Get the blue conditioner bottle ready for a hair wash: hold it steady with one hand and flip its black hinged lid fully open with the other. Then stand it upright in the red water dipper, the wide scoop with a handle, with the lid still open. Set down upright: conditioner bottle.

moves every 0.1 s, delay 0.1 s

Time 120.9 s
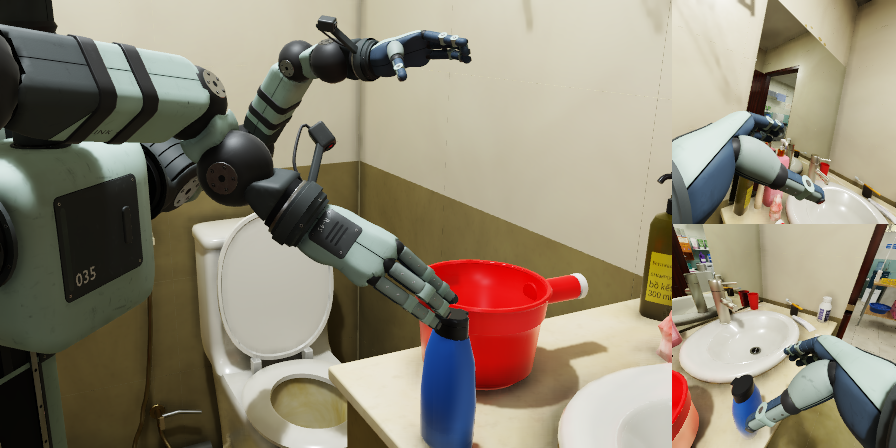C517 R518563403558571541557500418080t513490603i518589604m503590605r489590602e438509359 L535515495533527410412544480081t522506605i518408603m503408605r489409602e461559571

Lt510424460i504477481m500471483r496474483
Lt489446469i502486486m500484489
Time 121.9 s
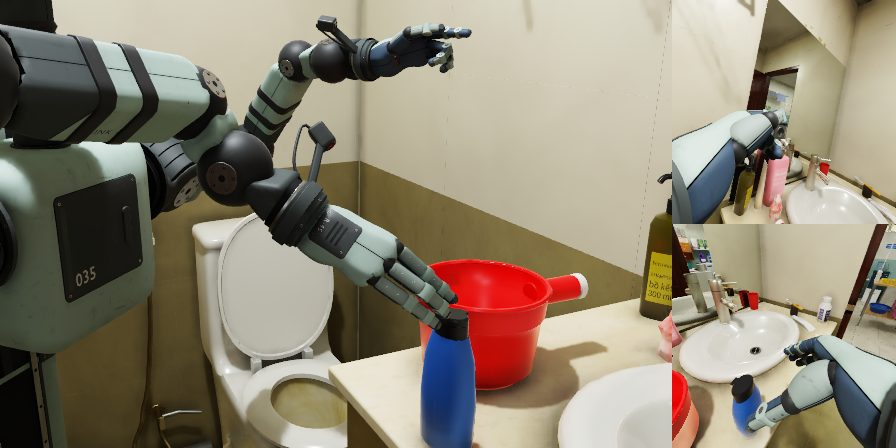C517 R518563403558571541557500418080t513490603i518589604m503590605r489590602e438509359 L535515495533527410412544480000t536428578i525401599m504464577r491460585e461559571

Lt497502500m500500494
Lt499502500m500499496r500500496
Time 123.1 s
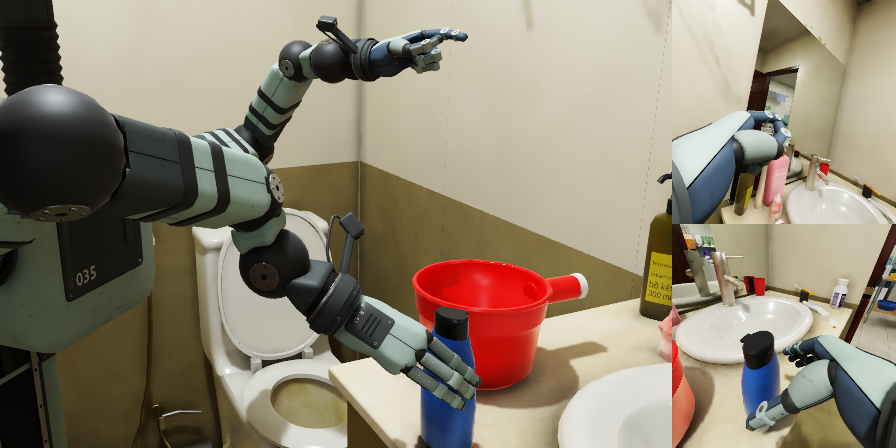C517 R527589409557571542559500419080t513492604i518586605m503586605r490586602e453523364 L535515495533527410412544480000t528434579i525408602m504466554r492469549e460559571

R504508504t500511500i500490500m500489500r500489500 L497500495501502502500
Rt500511500i500490500m500489500r500489500 L496502488502505505500
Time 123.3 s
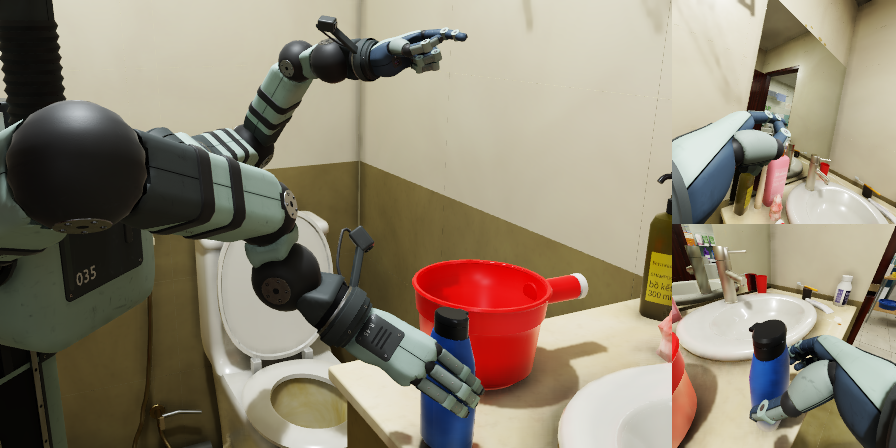C517 R530593411557571542559500419066t513500605i518578606m503579605r490580602e456526366 L535515495534527410412544480000t528434579i525408602m504466554r492469549e460559571

Rt500502500i500501500m500499500r500495500 L496503482504508508500
Rt500514500i500494500m500498500r500498500 L496505478506511511500
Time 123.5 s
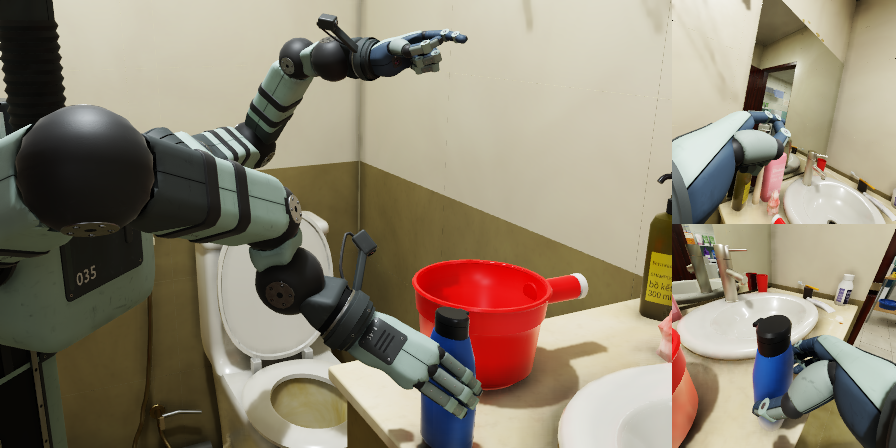C517 R530593411557571542559500419059t513503604i518574605m503575605r490573602e456526367 L535516493529529409410541484000t528434579i525408602m504466554r492469549e462557570

Rt501527497i500488499m500495499 L495506475506512513500
Rt502534495i499482499m500491499 L495507474506512513500
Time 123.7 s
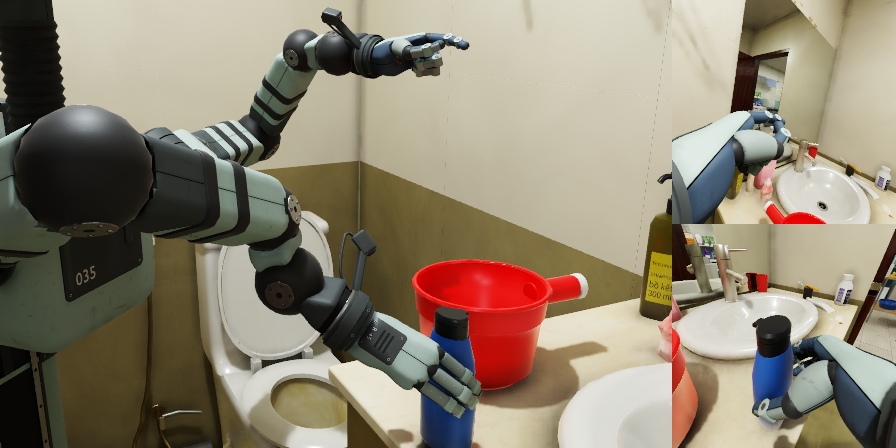C517 R530593411557571542559500419059t513503604i518575605m503575605r490571602e456526367 L534517488519535408406534493000t528434579i525408602m504466554r492469549e465553569

L495507474506512513500
Rt502533494i499479498m500488498r500498500 L495507474506512513500
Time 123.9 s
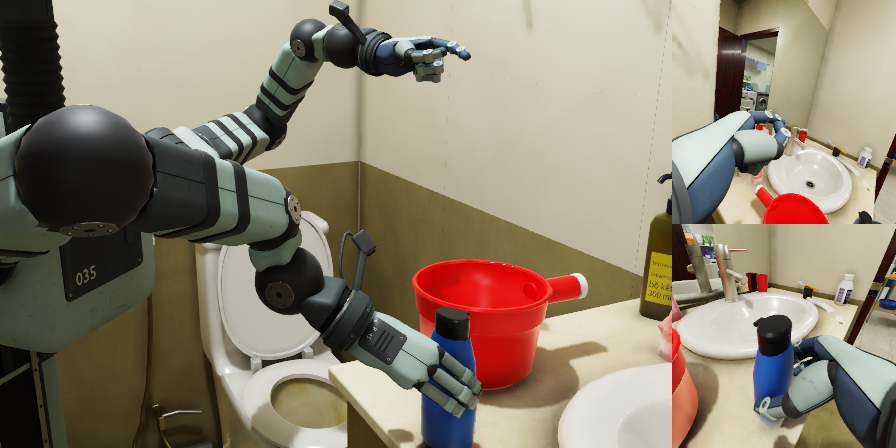C517 R530593412557571542559500419057t513505604i518574605m503576605r490571602e456526367 L532519483507541409403524504000t528434579i525408602m504466554r492469549e468547567

L495506474506512512500
L495507474506512512500
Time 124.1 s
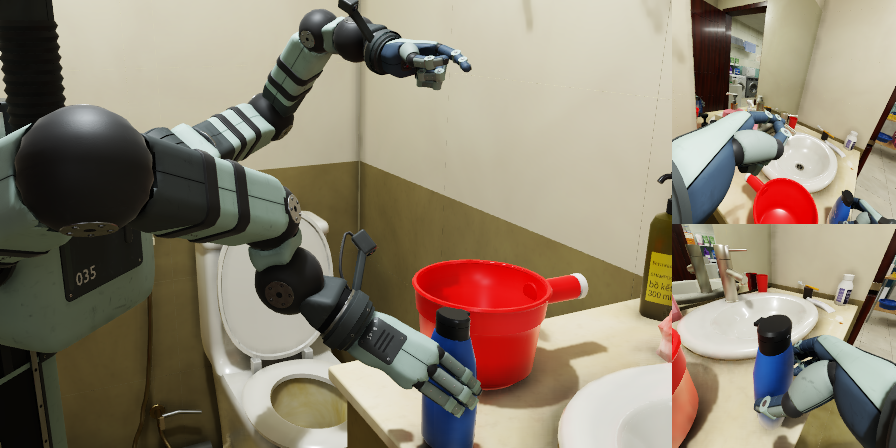C517 R530593412557571542559500419056t513506605i518575605m503575605r490571602e456526367 L531521477494545411402514514000t528434579i525408602m504466554r492469549e471542565

R499492499 L495507474506513513500
R499479499 L495507474506512513500
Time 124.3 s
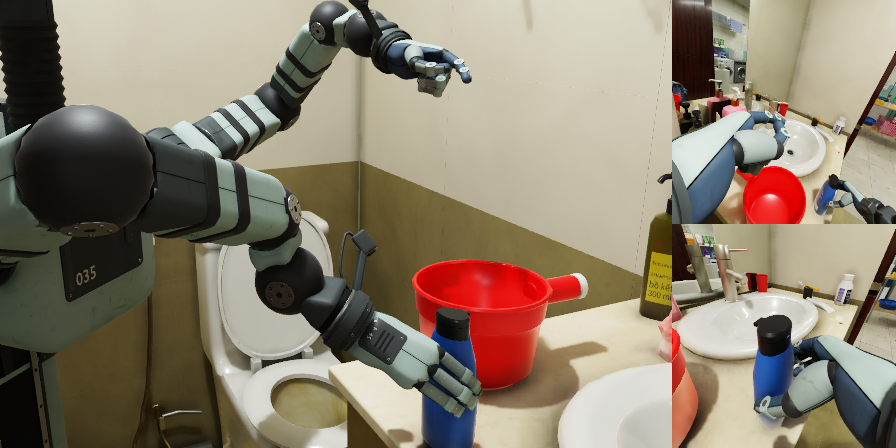C517 R530593411557571542559500419056t513505605i518574605m503575605r490570602e456526367 L530523472481548414403503523000t528434579i525408602m504466554r492469549e475537562

R499465500m501488499r500496499e490484498 L494507473505512512500
R498454500e487480498 L493508472505512512500
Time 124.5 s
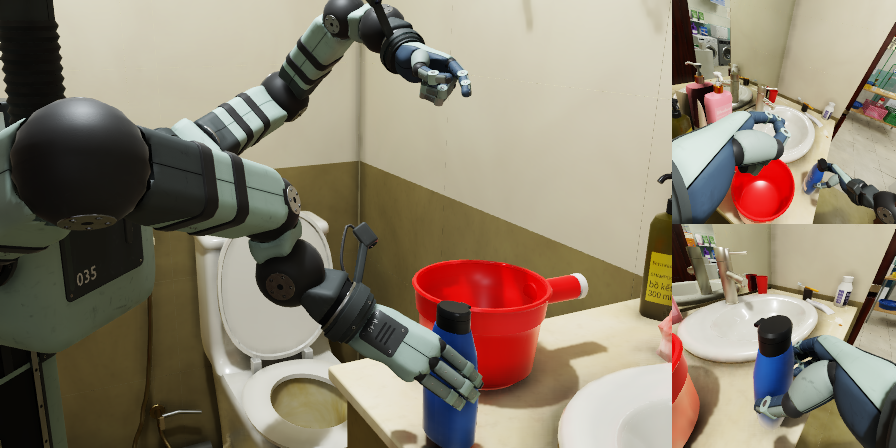C517 R530589411557571542559500419056t513506605i517574605m503575605r489570602e455524367 L529525466468549419406492532000t528434579i525408602m504466554r492469549e478533557

R497448502500498500500 L494511470506512513500
R497449504500495500500 L494514468506512512500
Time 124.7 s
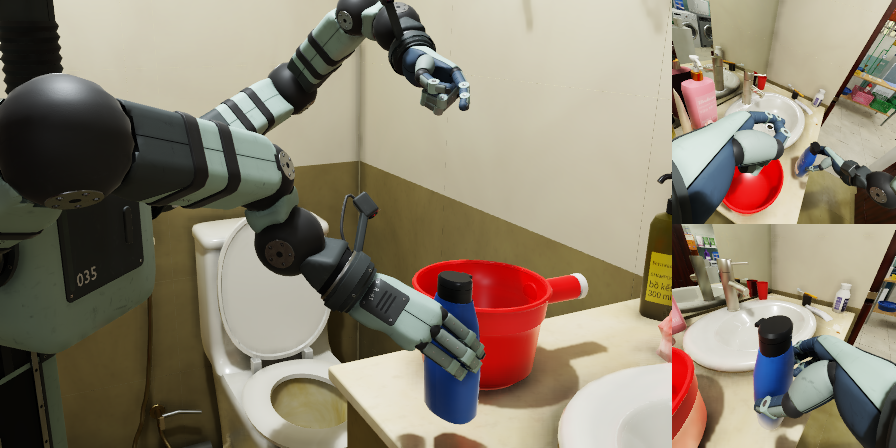C517 R530580411557571542559500419056t513506605i517574605m503575605r489568602e452519366 L527527460456549425410482540000t528434579i525408602m504466554r492469549e482529553

R497457508500491500500 L493517468504509509500
R497468512500486500500 L493520469502505506500
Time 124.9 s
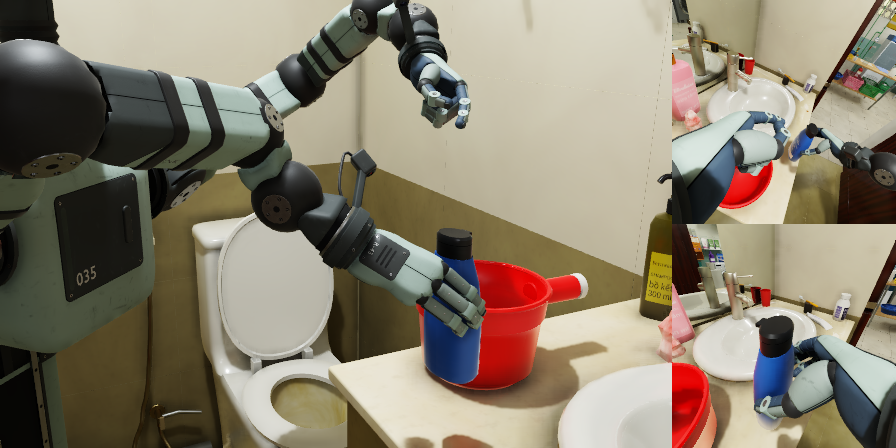C517 R530569412556571544562500421056t513506605i517574605m503575605r489568602e448514366 L526530453445548432417471547000t528434579i525408602m504466554r492469549e487525546

R496478515500484500500 L493519475501502503500
R496484516500483500500 L494515481
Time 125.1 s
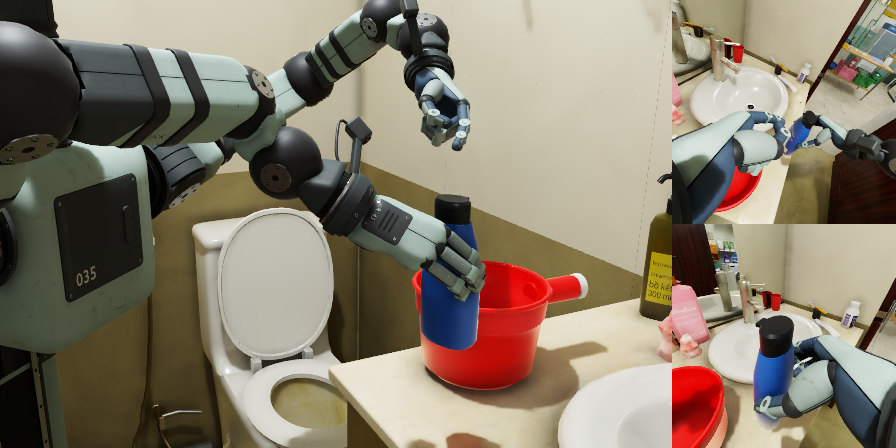C517 R529562415551571549570500428056t513506605i517574605m503575605r489568602e445512364 L524535447439546435421466550000t528434579i525408602m504466554r492469549e490525542

R496487515500484499500 L495510488
R497490511500488499500 L497504495500500499500
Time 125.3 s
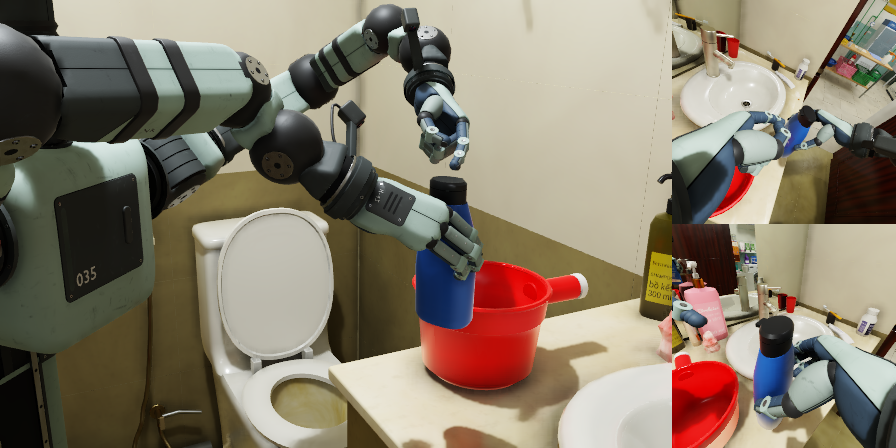C517 R529558419544571555578500438056t513506605i518574605m503575605r489568602e443512361 L523539442439545436421465551000t528434579i525408602m504466554r492469549e491526541

R497493507500492500500
hold
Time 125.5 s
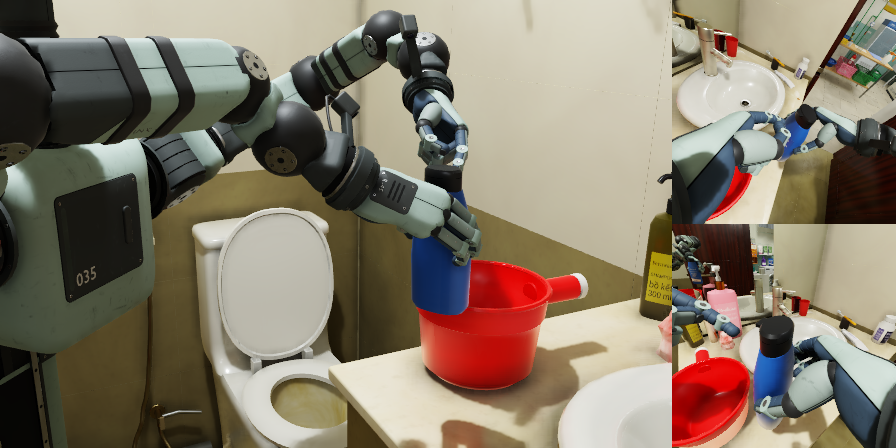C517 R528556422538571559584500446056t513505605i518574605m503575605r489568602e442513360 L523540441439546436421465551000t528434579i525408602m504466554r492469549e492526541

hold
R499499499501500499500
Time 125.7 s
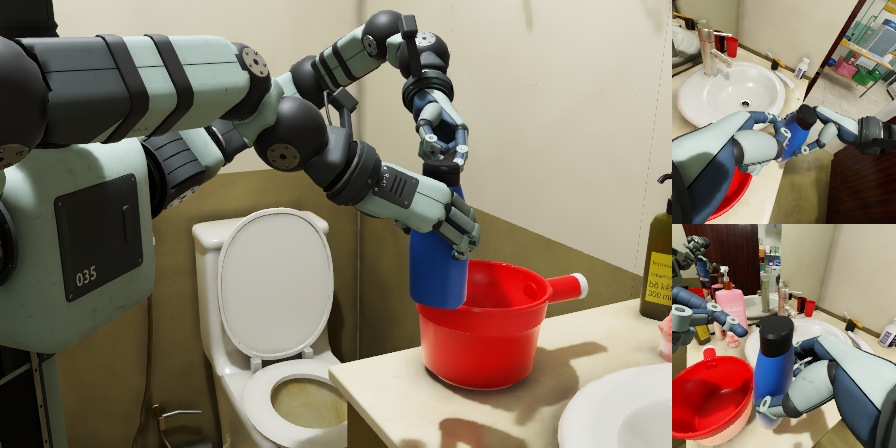C517 R528556423536571560586500448056t513505605i518574605m503575605r489568602e442513360 L523540441439546436421466551000t528434579i525408602m504466554r492469549e492526541

hold
L498499499
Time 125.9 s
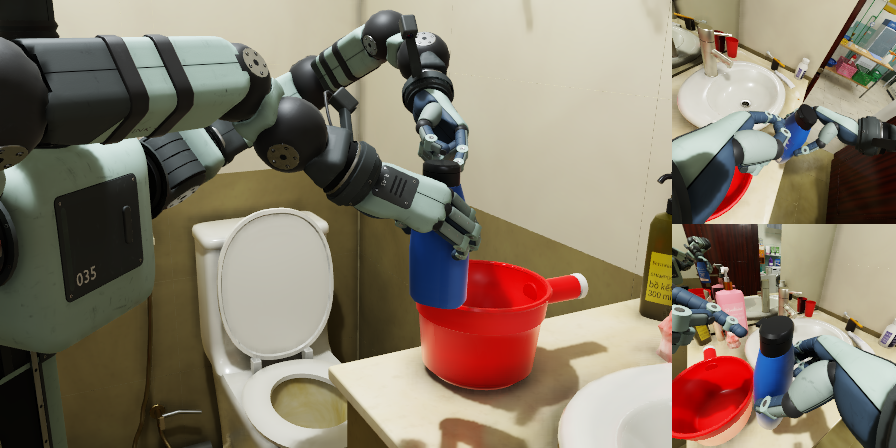C517 R528556423537571561586500448056t513505605i518574605m503575605r489568602e442513359 L523540441439546436421466551000t528434579i525408602m504466554r492469549e492526541

L497498499
R498499500 L497498499
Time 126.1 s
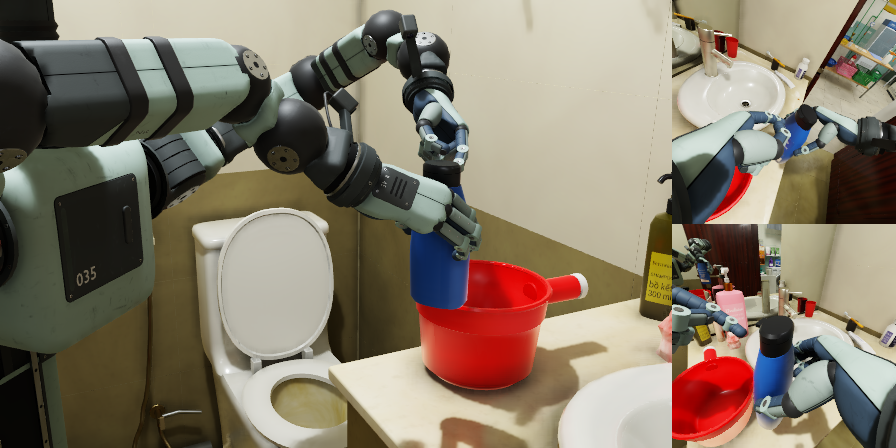C517 R528556423537570561586500449056t513505605i518574605m503575605r489568602e442513359 L523540441439546435421466551000t528434579i525408602m504466554r492469549e492526541

hold
hold
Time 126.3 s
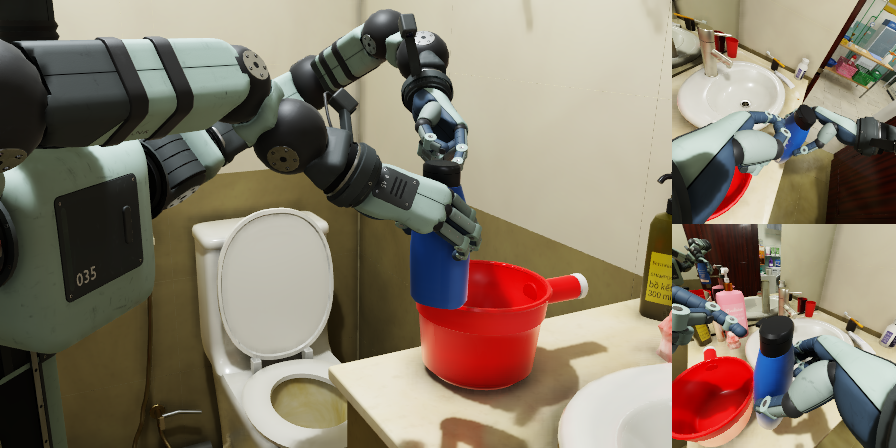C517 R528556423537570561586500448056t513505605i518574605m503575605r489568602e442513359 L523540441439546435421466551000t528434579i525408602m504466554r492469549e491526541

L498499499
L496497494500501500500
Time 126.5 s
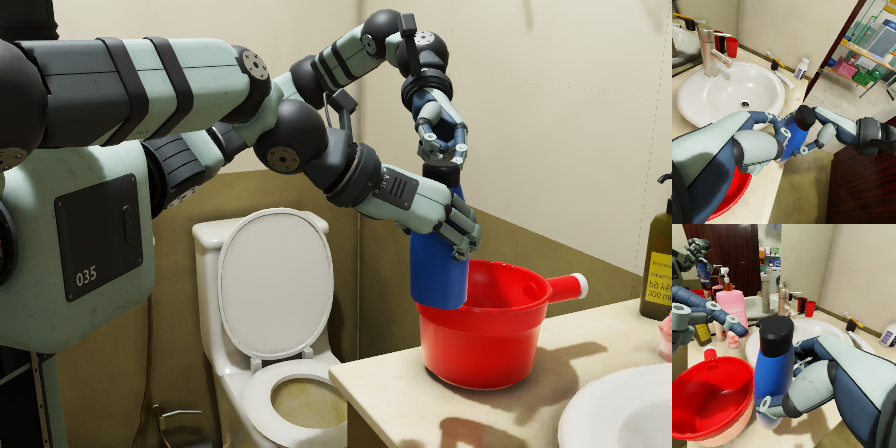C517 R528556423537570561586500448056t513505605i518574605m503575605r489568602e442513359 L523540441439546435421466551000t528434579i525408602m504466554r492469549e491526541

L494495490500502500500
L494497489
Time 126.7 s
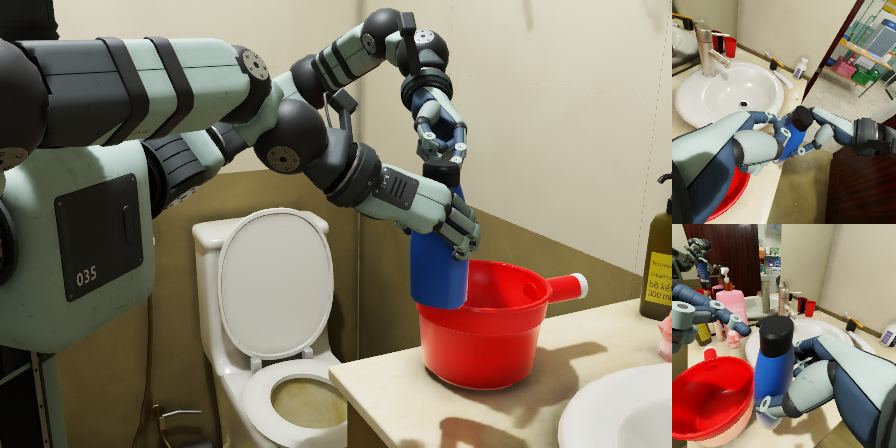C517 R528556423537571561586500448056t513505605i518574605m503575605r489568602e442513359 L522539440438546436421466551000t528434579i525408602m504466554r492469549e492526540

L494499491
L495497494
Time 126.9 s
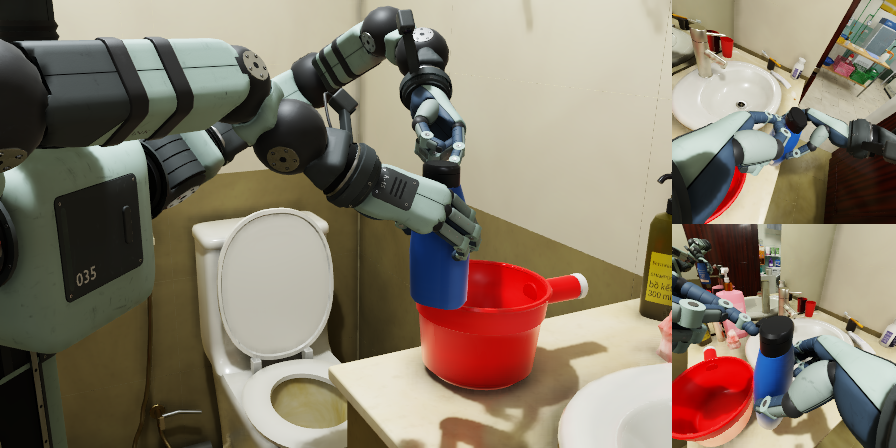C517 R528556423537570561586500448056t513505605i518574605m503575605r489568602e442513359 L521539437438546437422466552000t528434579i525408602m504466554r492469549e492525539

L496494497
L497491499
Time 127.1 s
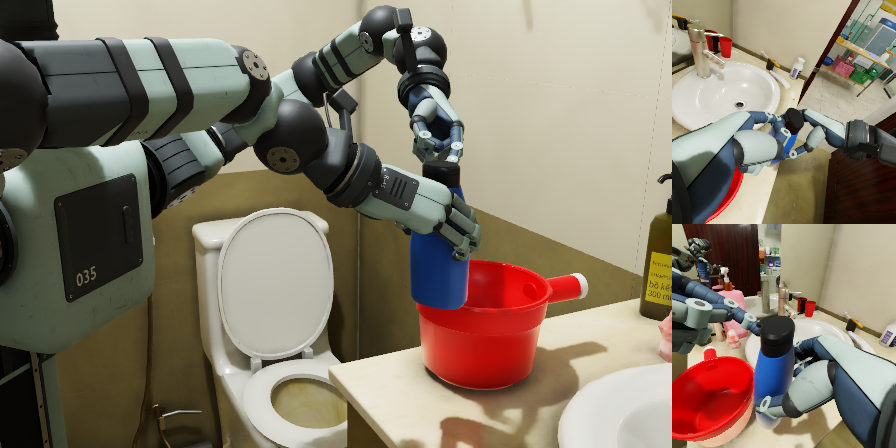C517 R528556423537570561586500448056t513506605i518574605m503575605r489568601e442513359 L520538436438546437422466552000t528434579i524408602m504466554r492469549e493525538

L498490499e502498495
L496488497501500500500e502495492
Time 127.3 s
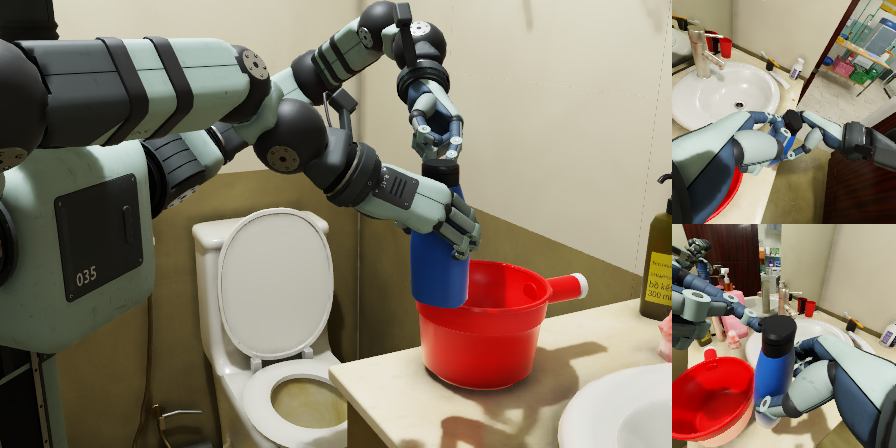C517 R528556423537570561586500448056t513506605i518574605m503575605r489568601e442513359 L520536436438546437422465552000t528434579i524408602m504466554r492469549e492524538

L494488494502500500500e501491490
L493487490503500499500e501487486
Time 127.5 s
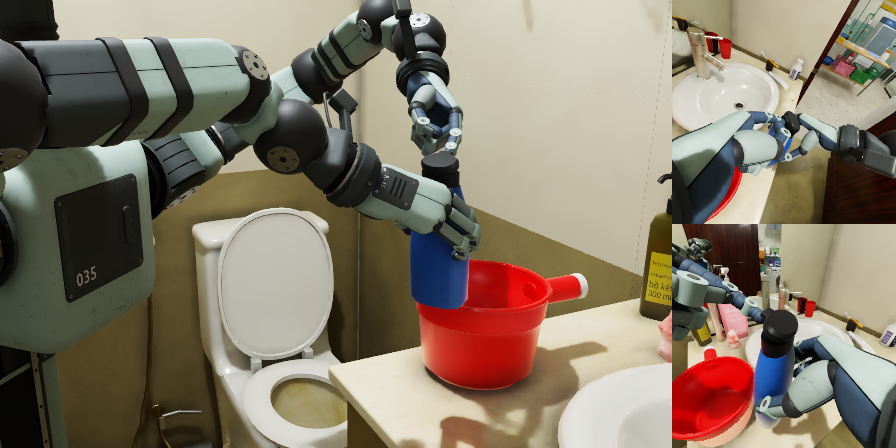C517 R528556423537570561586500448056t513506605i518574605m503575605r489568601e442513359 L520534436438546437422465552000t528434579i524408602m504466554r492469549e493523536

L491488487505500500500
L490490485506500500500
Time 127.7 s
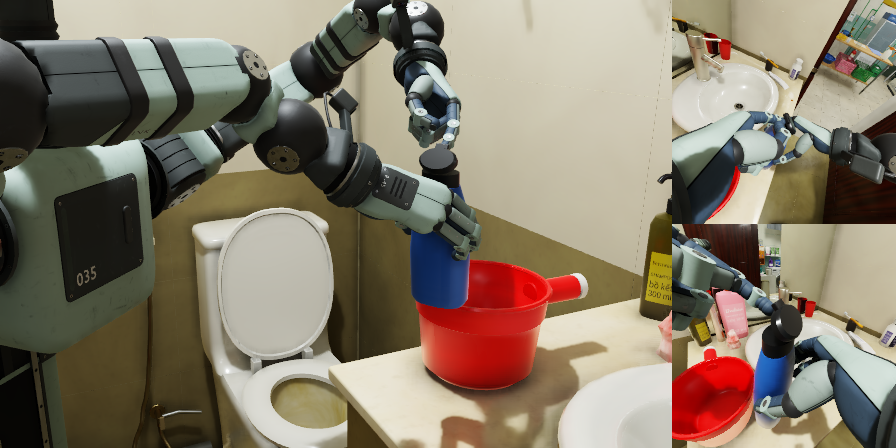C517 R528556423537570561586500448056t513506605i518574605m503575605r489568601e442513359 L519531433438548438422464551000t528434579i524408602m504466554r492469549e493520534

L489494485506500499500
L490499486505500499500
